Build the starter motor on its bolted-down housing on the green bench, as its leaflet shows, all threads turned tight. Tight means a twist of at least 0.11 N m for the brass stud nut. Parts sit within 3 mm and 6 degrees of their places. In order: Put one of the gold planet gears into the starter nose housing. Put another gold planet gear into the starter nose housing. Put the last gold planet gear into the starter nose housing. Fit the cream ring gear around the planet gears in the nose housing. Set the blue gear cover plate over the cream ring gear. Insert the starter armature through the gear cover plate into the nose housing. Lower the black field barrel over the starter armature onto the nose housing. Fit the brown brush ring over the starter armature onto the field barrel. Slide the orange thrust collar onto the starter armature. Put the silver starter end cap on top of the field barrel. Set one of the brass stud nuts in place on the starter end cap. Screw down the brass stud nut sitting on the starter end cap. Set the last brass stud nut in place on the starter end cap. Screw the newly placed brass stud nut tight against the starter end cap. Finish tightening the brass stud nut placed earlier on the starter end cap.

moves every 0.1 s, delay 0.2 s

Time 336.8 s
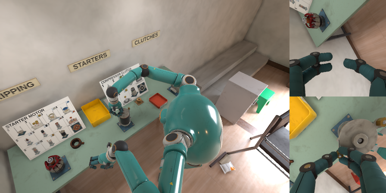C547 R451723409500600500600500502000t500492645i512509645m488510645e501665465 L438710312440579490580561500020t500519630i512482631m488482631e518648259

hold
R501500498500502500500
hold
hold
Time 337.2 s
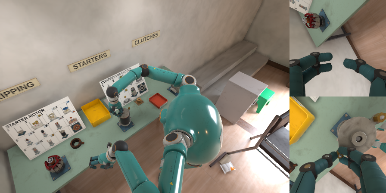C547 R451723409500600499600500494000t500492645i512509645m488510645e501665465 L438710312440579490580561500020t500519630i512482631m488482631e518648259

R500500500500500500500
hold
hold
hold
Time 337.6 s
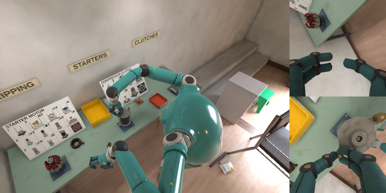C547 R451723409500600500600500495000t500492645i512509645m488510645e501665465 L438710312440579490580561500020t500519630i512482631m488482631e518648259

Rt500516492i500490496m500490497
R501500499t500503499i500498500m500498500
Rt500499500i500501500m500501500
R500500498499501500500t500498500i500502500m500502500
Rt500497499i500504499m500504499
R500500498t500497499i500505500m500504500
hold
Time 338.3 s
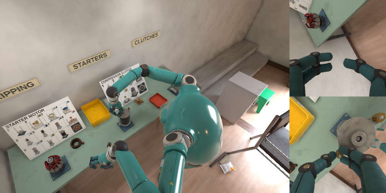C547 R451723409500600499600500494007t500488645i512511645m488513645e501665465 L438710312440579490580561500020t500519630i512482631m488482631e518648260

Ri500504500m500502500
R500496499i500503500m500499500
R500488500
R501482502500498500500
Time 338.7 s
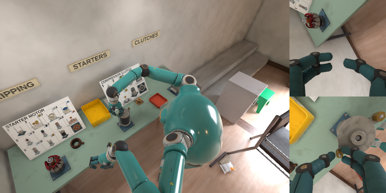C547 R452723408500600499600500494012t500486645i512516646m488515646e501664465 L438710312440579490579561500020t500519630i512482631m488482631e518648259

R506484505500492500500t500498500i500498500
R510490508500486500500t500497501i500499501m500501501
R512496510500484500500
R512499510500483500500
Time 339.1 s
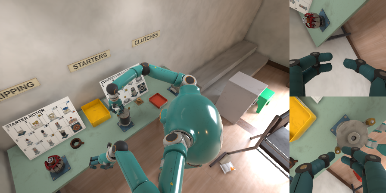C547 R454716410500600499600500505013t500485645i512515646m488514646e503661468 L438710312440579490579561500020t500519630i512482631m488482631e518648259

R512500510500482500500m500501500
R513500510500483500500
R513500510500483500500
R512500510500483500500
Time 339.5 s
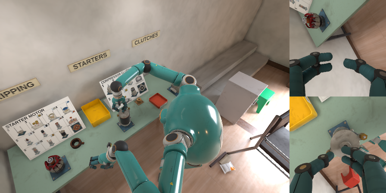C547 R460716415500600499595501531015t500484646i512515646m488516646e505661475 L438710312440579490580561500020t500519630i512482631m488482631e518648259

R512501510500483499500i500501500
R512501510500483499500
R512500510500483500500
R512500510500483500500
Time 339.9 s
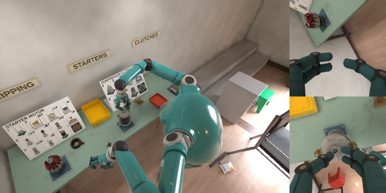C547 R465716419500600499584501555015t500484646i512516646m488516646e508662481 L438710312440579490579561500020t500519630i512482631m488482631e518648259

R512500510500483500500
R511501509500485500500
R508504506500489500500
R505505504500493499500
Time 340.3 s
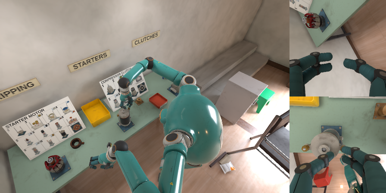C547 R471717423500600499567501574015t500484646i512516646m488516646e511663486 L438710312440579490579561500020t500519630i512482631m488482631e518648259

hold
hold
R499504500
R499508500500499500500
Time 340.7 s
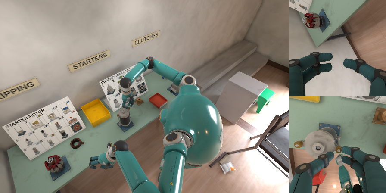C547 R472718424500600499563501578015t500484646i512516646m488516646e512664488 L438710312440579490579561500020t500519630i512482631m488482631e518648259

R500509500500492500500
R500508500500483500500
R501505500500469500500
R501502500500457501500
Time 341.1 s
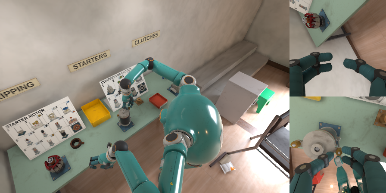C547 R472721424501600499552501585015t500484646i512516646m488516646e512666488 L438710312440579490580561500020t500519630i512482631m488482631e518648259

R501500500500451501500
R501500500500450500500
R502500500500450500500e500501500
R501500500500452500500
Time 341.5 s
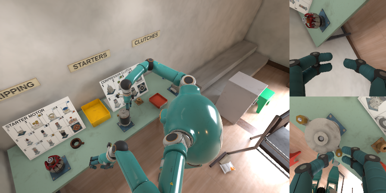C547 R472722424500600499485501599015t500484646i512516646m488516646e512668488 L438710312440579490579561500020t500519630i512482631m488482631e518648259

R501502501500463500500
R501505501500477500500
R500503500500489500500
hold
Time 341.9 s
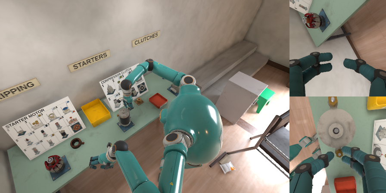C547 R473723424500600499435501576015t500484646i512516646m488516646e512669488 L438710312440579490579561500020t500519630i512482631m488482631e518648259

hold
hold
R500501501
R500502501t500505500i500496500m500497500
R500502501501500500500i500495500m500496500
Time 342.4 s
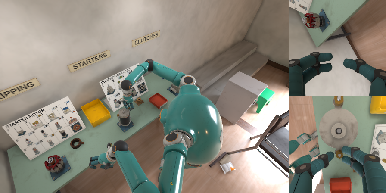C547 R473723424500600499433501574015t500484646i512516646m488516646e512670488 L438710312440579490579561500020t500519630i512482631m488482631e518648259

R500501500t500506500m500496500
Rt500506500i500496500m500496500
Rt500500499i500495500m500496500
Rt500499499m500496500
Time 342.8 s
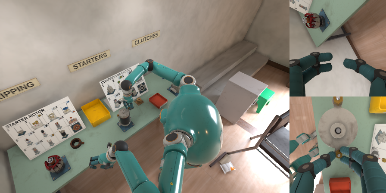C547 R473723425500600500433500574007t500488646i512512646m488512646e511669488 L438710312440579490579561500020t500519630i512482631m488482631e518648259

Ri500495500m500500501
Ri500495500m500501500
Ri500494500
Rt500505498i500496498m500496498
Rt500514493i500489494m500488495
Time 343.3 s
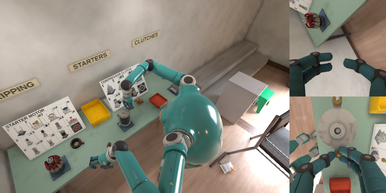C547 R472723425500600500433500574006t500487646i512509648m488511647e511669488 L438710312440579490580561500020t500519630i512482631m488482631e518648259

Rt500523488i500482491m500481492
Rt500524486i500480490m500481491
Rt500523487m500483492
R501500500500501500500t500518491i500485493m500488494
R501500500500508500500t500516492i500487494m500489495
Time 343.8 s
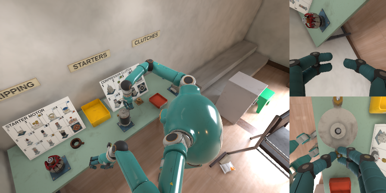C547 R473723425500600500433500574000t500490644i512507646m488506645e511670488 L438710312440579490580561500020t500519630i512482631m488482631e518648259

R501500500500516500500t500517492i500486494m500488495
R500500500500520500500t500519490i500484492m500485493
R500501500500520500500t500522488i500482491m500483491
R500500500499521500500t500523487m500482491
